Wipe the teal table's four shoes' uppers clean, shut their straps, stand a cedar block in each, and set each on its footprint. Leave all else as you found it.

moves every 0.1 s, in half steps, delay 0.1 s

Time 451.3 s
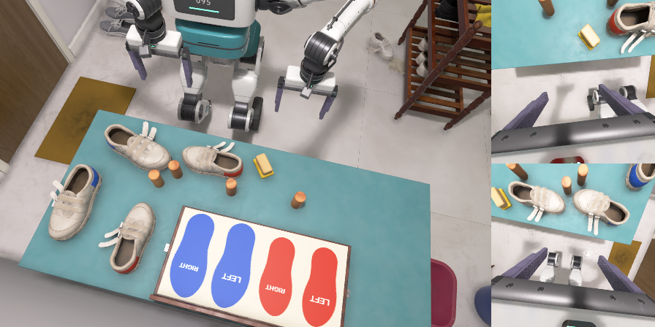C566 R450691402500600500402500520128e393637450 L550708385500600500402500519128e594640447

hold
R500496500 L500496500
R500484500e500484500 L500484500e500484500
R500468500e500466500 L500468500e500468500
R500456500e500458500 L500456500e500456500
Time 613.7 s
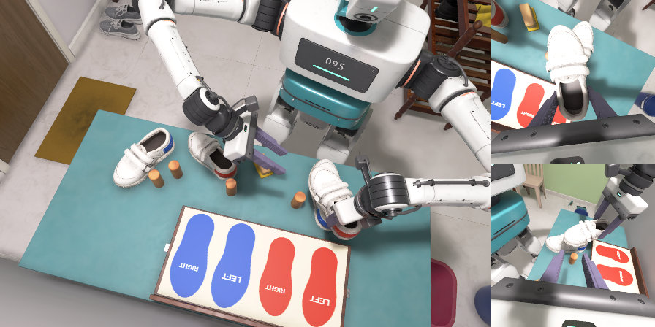C566 R527685332570570483483493402056e453627413 L571701298502600508593495536068e644644302

R372548511522520531500e504484509 L548498442496420495500
R371548513522520531500e498500508 L548496442496420495500
R371548513520520530500e491518504 L548498442496420495500
R371548513519522531500e492518502 L550498443496420495500
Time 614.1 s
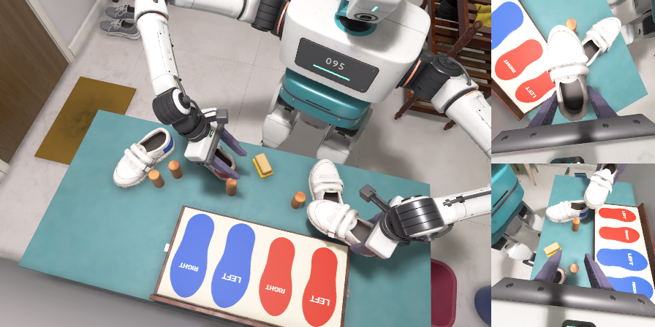C566 R500695335551585488470505405057e453625416 L582701285501600506556495583068e652645304

R370548512516522532500e492518502 L550496443497422498500
R371546510516522532500e491526495 L550498443497422498500
R372546511515522531500e493524492 L548498442497420498500
R372546511512524532500e498514492 L548500442496420500500
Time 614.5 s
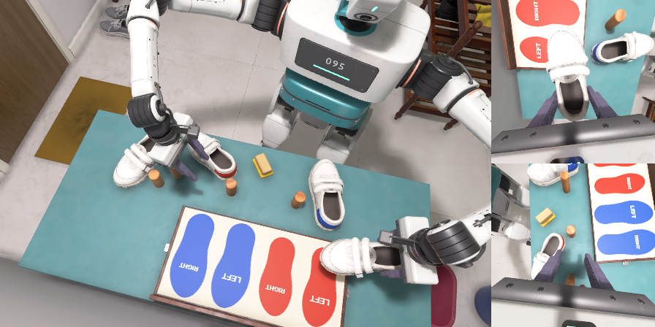C566 R475704337532594492455508411057e451630416 L592701274501600504507496600068e657645306

R377542511510522531500e496518491 L548506442496422500500
R387538510508520530500e497520489 L547520444496424500500
R414530507505516524500 L536556456496440500500
R445518504503510515500 L523590472497462501500
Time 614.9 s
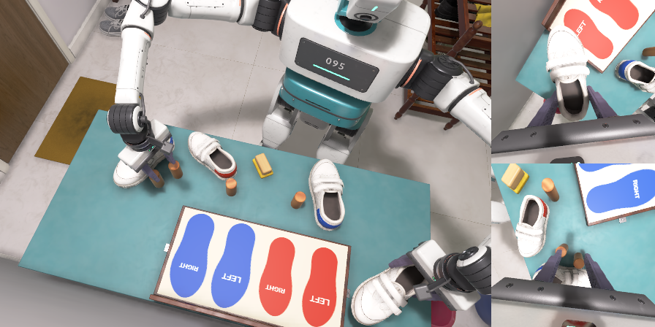C566 R445715340507600498438503422057e450634414 L604703260500600502443499582068e660646307

R475506500502504508500e498508495 L511604488497482501500e508530502
R493502501 L505600496498494499500e504530500
L500576500e502522501
L497548501
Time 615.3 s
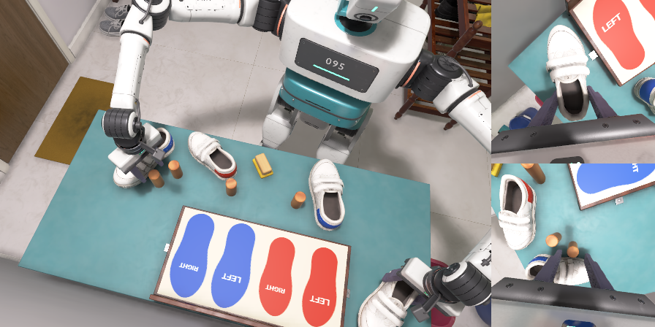C566 R438717341500600500434500425057e450636413 L607724256501600501428500570068e661653307

L497520501
hold
hold
L500496500499500502500
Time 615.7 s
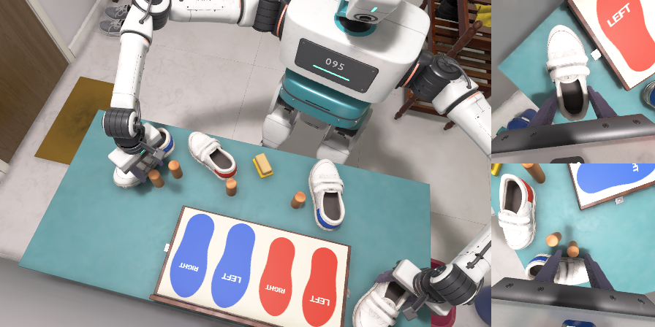C566 R438717341500600500434500425057e450636413 L607731256501600500429500570068e661655307

hold
R500502500 L500500500
R500512500 L498516499
R500526500 L498532499
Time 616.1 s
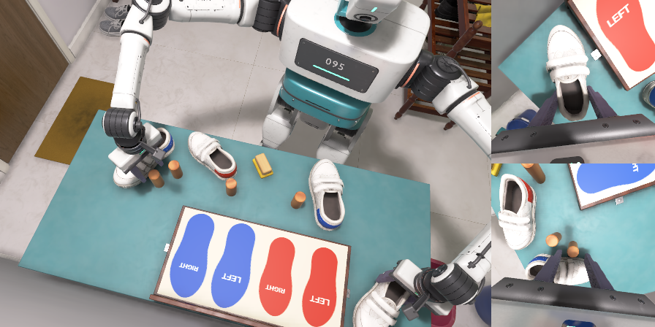C566 R438717341500600500434500425057e450636413 L607731256500600500429500570068e661655307

R500538500 L498534499
R502544501 L500524500
R502536501 L502516501
R500524500
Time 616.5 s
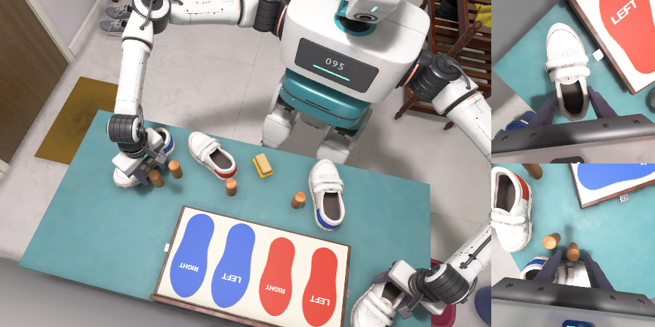C566 R438723341500600500434500425057e450639412 L607736256500600499429501570069e661657307

hold
hold
R500500500500500500460 L502504501503500499522
R500500500500500500460
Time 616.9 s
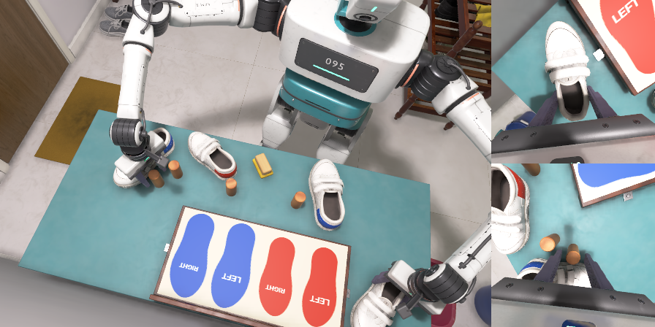C566 R438728341500600500434500425057e449640412 L607737256500600499429501570068e661657307

R500500500500500500460
hold
R500500500500500500460
L499500502
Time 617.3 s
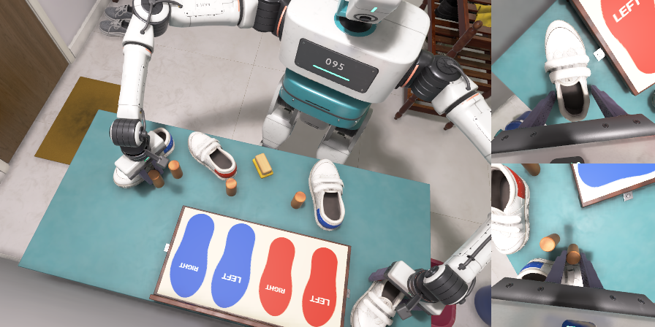C566 R438728341500600500434500425033e449640412 L607738256500600500429500570090e661657307

hold
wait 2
R500480500 L500480500
R500456500 L500456500
R500422500 L500424500
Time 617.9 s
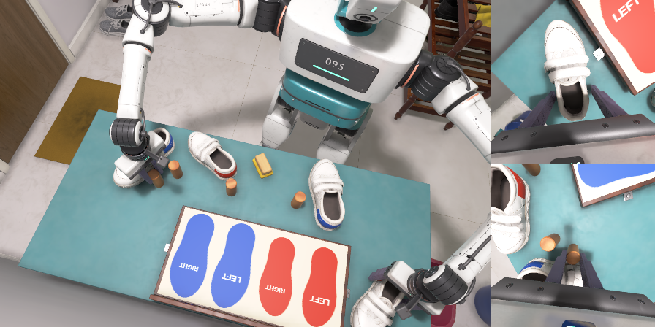C566 R438726341500600500434500425032e449640412 L607736256500600500429500570090e661657307

R500400504500494500500 L499402502500498500468e502466501
R496398519500470500500 L487394515500496500500e501458503
R493412537500442500500 L469402535500492500500
R491438548501426498500 L445432561503484499500
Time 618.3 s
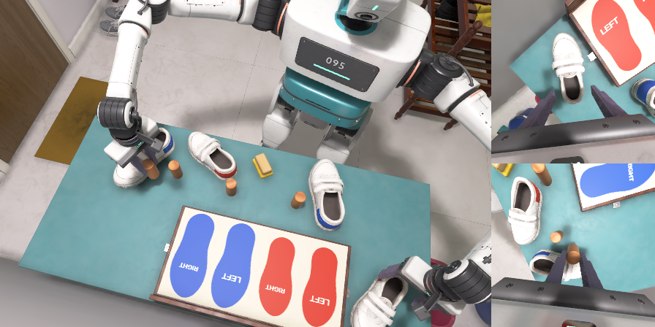C566 R438707342500600500442499419032e450632416 L606717257500600499428500569080e662650308

R491460550501422498500 L425462582503478499500
R491486550502420501500e492502546 L416488593501476498500
R491502552502418501500e491510548 L414496596500476500500
R491512552500418500500e491516550 L414500596502476501500
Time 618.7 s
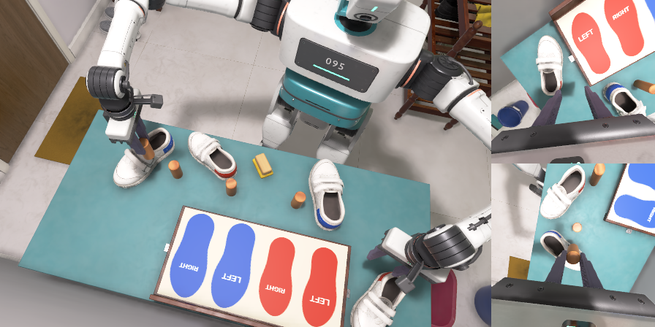C566 R436697353500600500495500400032e448632427 L591707274501600500418501558058e658646306

R491514550500420500500 L414500596502476501500
R491516548500422500500 L414500596502474501500e438484484
R492518543501430498500 L414502596502474501500e430478486
R494524531501452498500 L414502596502474501500
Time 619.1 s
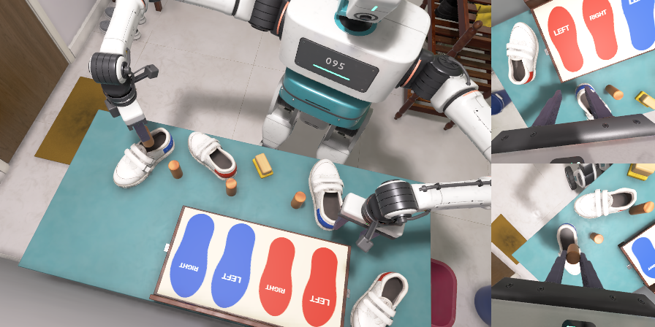C566 R434700363500600500547500412032e447636438 L575707292501600500410501544058e647643303

R498526515502476501500 L413504594501476503500
R500518504 L420514590502476501500
L430524580502480501500
L457532547502488501500
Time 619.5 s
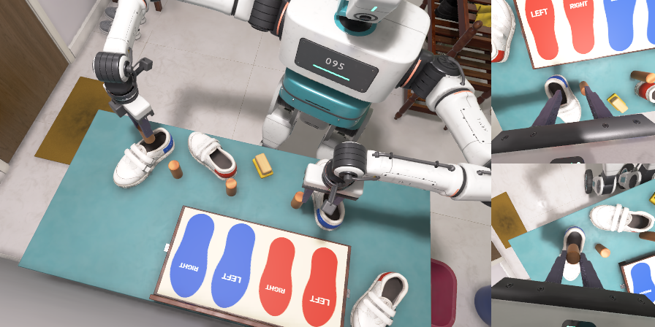C566 R433705368500600501571501430032e446639442 L554708315501600500403501525058e627640301

R500500500498500499500 L484534516
L497522501501498503500
hold
hold
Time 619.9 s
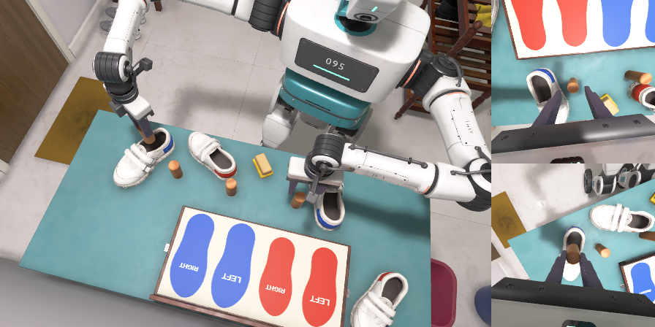C566 R433705368500600500571500430032e446639442 L548714321500600500402500519058e620643301

hold
R500520500 L500514500
R500542500 L502532501
R498566499 L502550501e497516498
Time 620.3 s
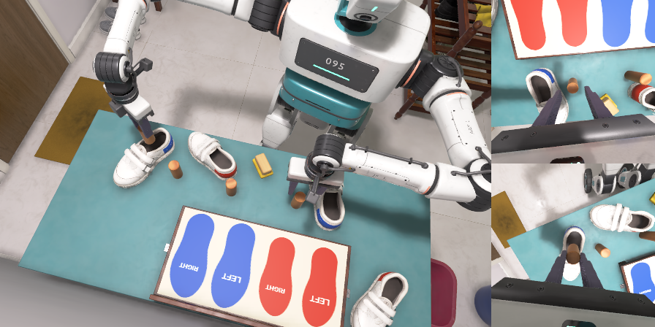C566 R433707368500600500571500430032e446640442 L548715321500600500402500519058e620644301

R498576499 L502558501
R500562500 L500546500
R500536500 L500528500
R502514501 L500512500
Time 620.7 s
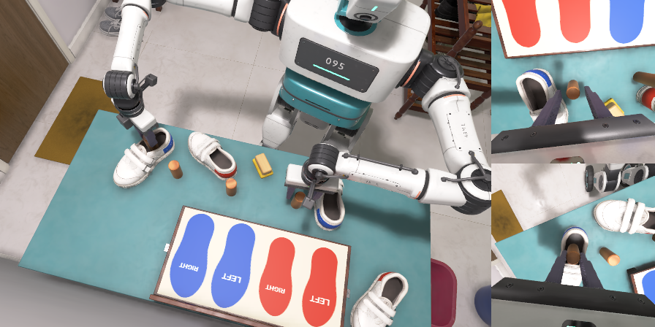C566 R433721368500600500571500430032e445643442 L548726322500600500402500519058e620648300

hold
hold
R500500500500500500516 L500500500500500500460
L500500500500500500460
L500500500500500500460
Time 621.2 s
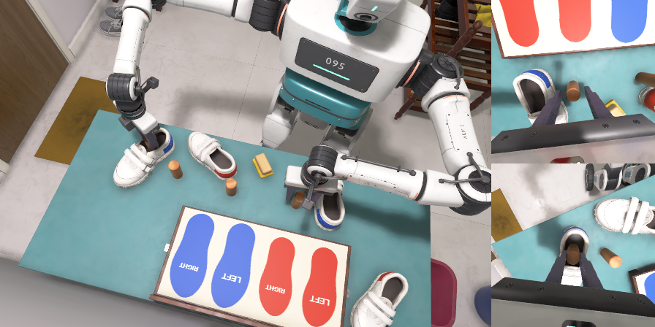C566 R433723368500600500571500430032e445644442 L548728322500600500402500519058e620649300

hold
hold
L500500500500500500460
L500500500500500500490
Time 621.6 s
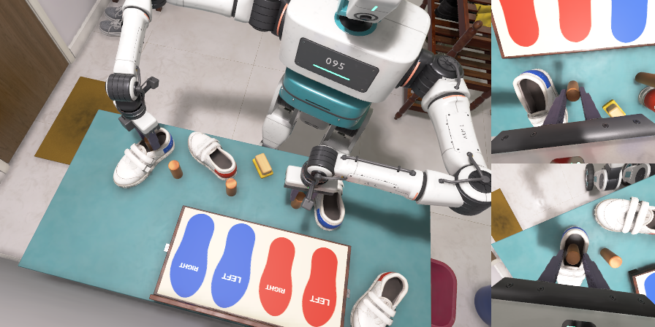C566 R433723368500600500571500430048e445644442 L548728322500600500402500519033e620649300

L500500500500500500490
L500500500500500500490
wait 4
R500482500 L500478500
R501458498500500500510 L500452500
R506428494500504500500e505474496 L503418499
R515414485500510500500 L510396499500498500500
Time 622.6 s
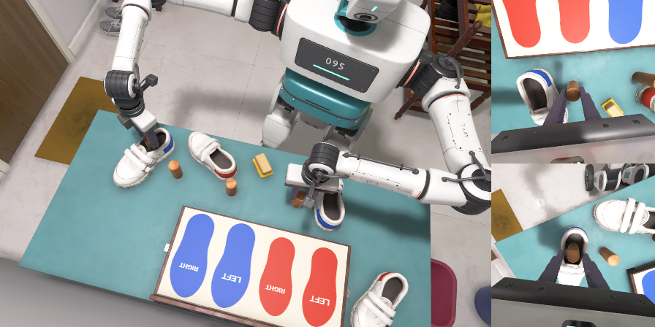C566 R433720368500600500571500430048e445643442 L548725322500600500402500519033e620647300

R539438460500526500500 L539398492500490500500
R562482434503544499500 L570418486501484498500e573456509
R572528425503548499500 L594458479501478498500e595480510
R565558433500544500500 L601494479501474498500e606506511
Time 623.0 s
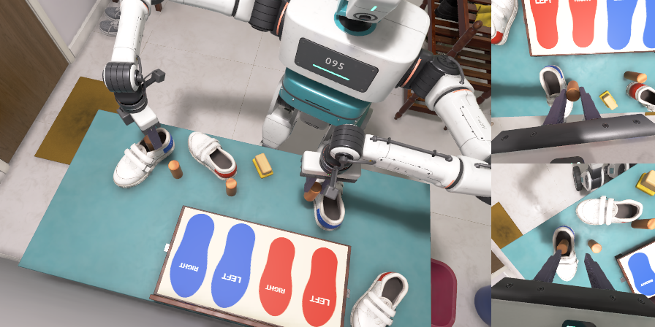C566 R441706360500600500556500417058e446636435 L556702320499600500401499513033e630637302

R547556453498534499500 L574520486501482498500
R531536469498522499500 L535528494499492497500
R513518485 L510522499
hold
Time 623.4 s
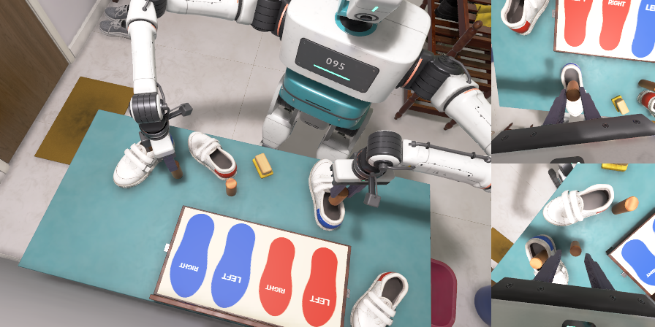C566 R452716349500600501533501406058e448636423 L572704317500600500400500500033e646639303

R500500500
hold
R500502500 L500504500
R500512500 L500520500
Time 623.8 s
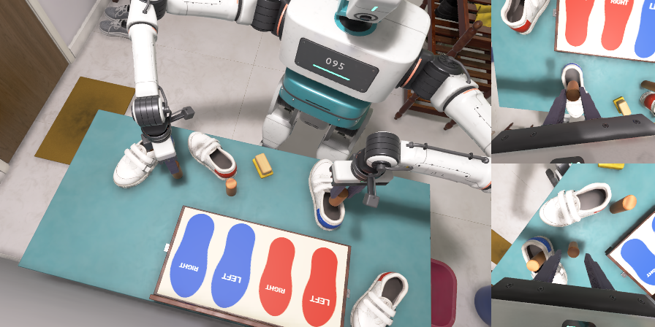C566 R453717348500600500533500405058e448637422 L572705317500600500400500499033e646640303

R499524502 L500540500
R501538503 L500564500
R502544501 L500576500
R500536500 L500562500
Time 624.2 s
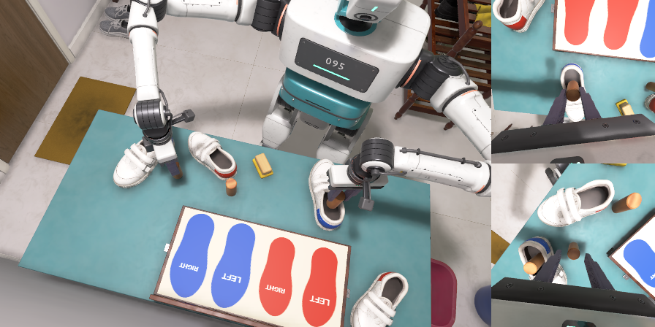C566 R453722348500600500533500406058e447638422 L572714317501600500400501499033e646644303

R500524500 L500536500
L500514500
hold
R500500500
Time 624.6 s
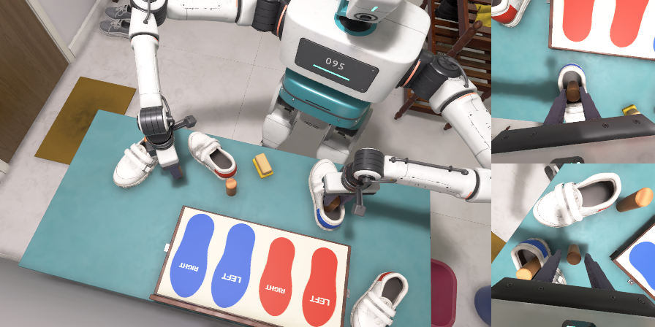C566 R453728348500600500533500405058e447641421 L572723317500600500400500499033e645648302

R500500500500502500460 L500500500502500501516
R500500500500502500460
R500500500500500500460
hold
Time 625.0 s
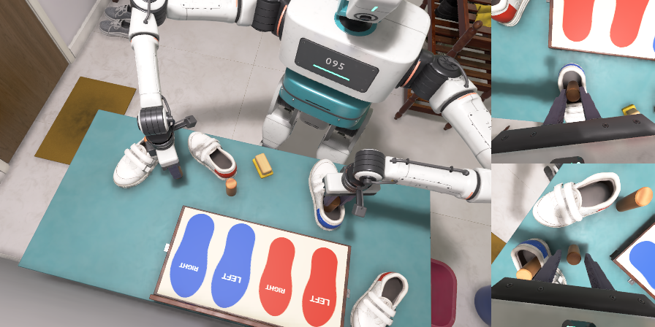C566 R453728348500600500532500405058e447641421 L572723317500600501400500499041e646648302

R500500500500500500460
R500500500500500500467
hold
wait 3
R506480501500504500500 L500482500e499486502
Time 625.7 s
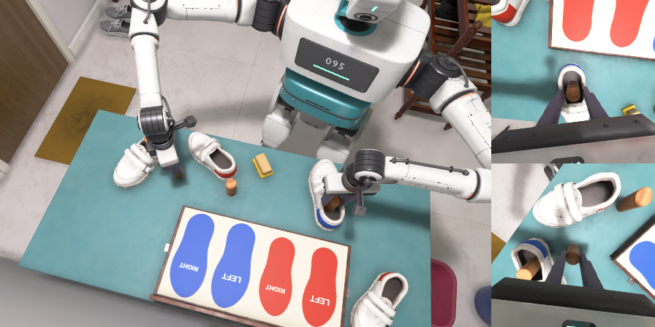C566 R453728348500600500532500405032e447641421 L572723317500600501400500499049e646648302

R514456503500508500500 L497460501498500499510e499474502
R525428505500514500500e506464510 L482436504497502501500e483466502
R532412504500518500500 L461426508496506503500e462462499
R526424503502516501500 L423444514491512504500e423466494
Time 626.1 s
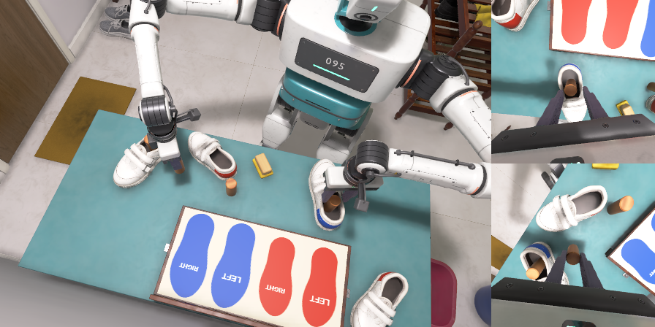C566 R456719349500600500526500404032e448637422 L571715317500600499400500500049e644644302

R517450503502510501500 L393474520488518505500e391474494
R506478501501506498500 L374494524486522504500e374482500
L372502524485524506500e372488511
R500500500 L373514525485522506500e376496520
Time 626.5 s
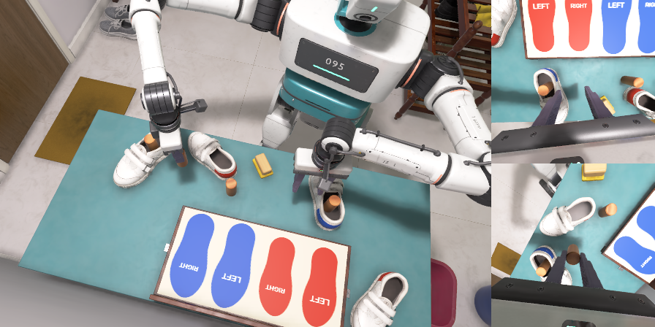C566 R460707349500600500518500402032e449631423 L550707321497600492401498512059e623637302

L374524524485522506500e380506529
L374528524485522506500e384512538
L375528522484522505500e391512547
L378526521484522505500
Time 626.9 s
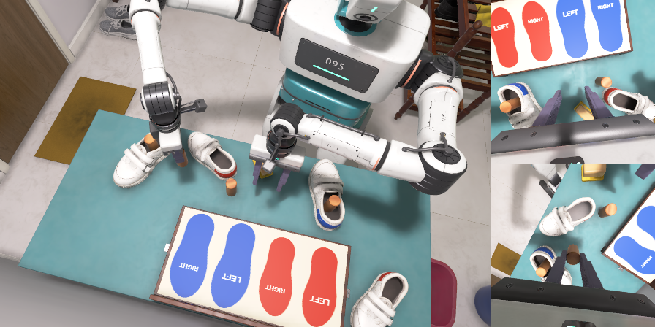C566 R460707349500600500518500402032e449631423 L519712327492598481405498531059e596638308

L388524520485520503500
L416520515489514503500
L447512509494508503500
L476506502496504503500
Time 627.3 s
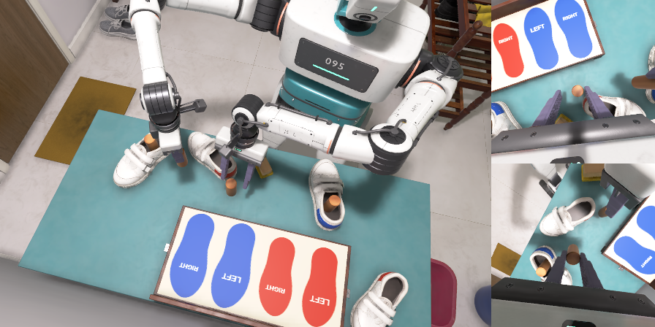C566 R460707350500600500518500402032e449631423 L498716332488596473409500542059e576642320

hold
hold
hold
hold
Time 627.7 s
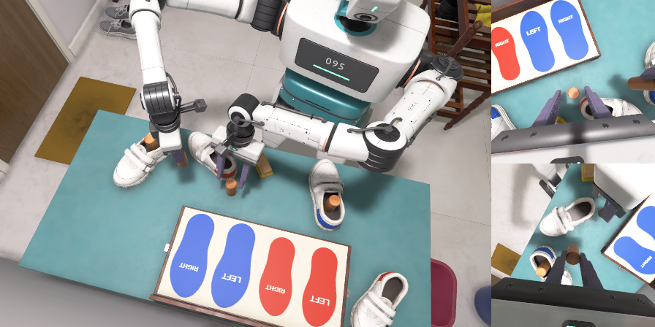C566 R460707349500600500518500402032e449631423 L496717332487595472410500544059e574643322

L498512499
L501526498
L501538498
L500544500e498518499
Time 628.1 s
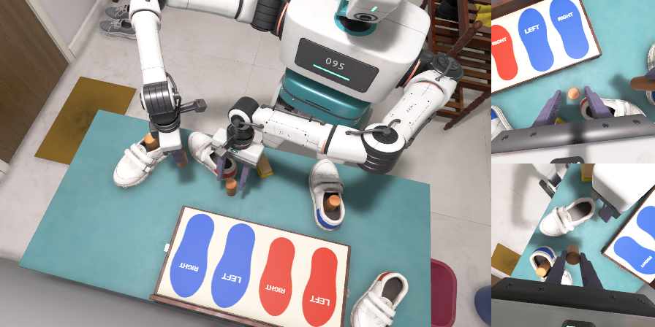C566 R460707349500600500518500402032e449631423 L497720332487595472410500543059e574644321

L499536502e497514501
L500522500e500506500
L500510500
hold
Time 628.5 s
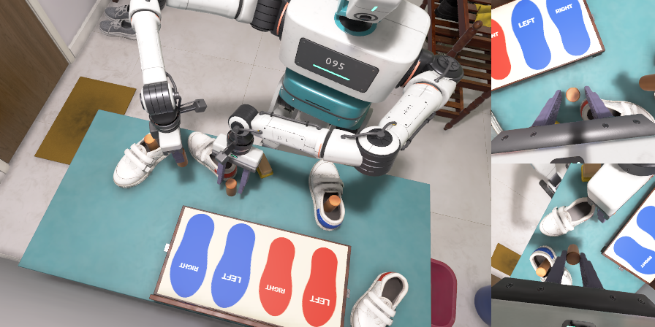C566 R460707349500600500518500402032e449631423 L496727332487595472410500544059e573647322

hold
L500500500500500500460
L500500500500500500460
L500500500500500500460
hold
L500500500500500500460
L500500500500500500467
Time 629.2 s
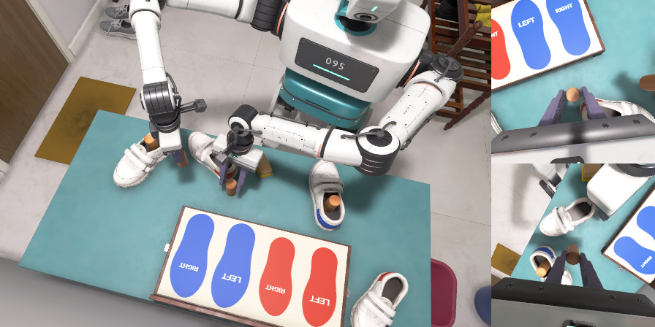C566 R460707349500600500518500402032e449631423 L496727332487595472410500544033e573647322

hold
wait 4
R506482501500502500500 L501482498
R519466504500512500500 L506460497
R560472511500536500500 L530444480500504500500
